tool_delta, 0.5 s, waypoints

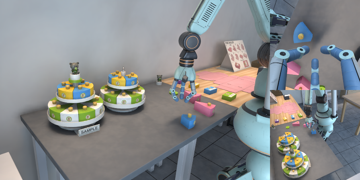R 227 338 850, 0 100 0, -73 0 68, 29, tips 0 -23 146, 19 12 146, -20 11 147. Base. Camera 455, 2 34 94, 100 -5 0

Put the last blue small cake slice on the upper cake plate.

R500500500500500500501t500500500i500500500m500500500 B500475500
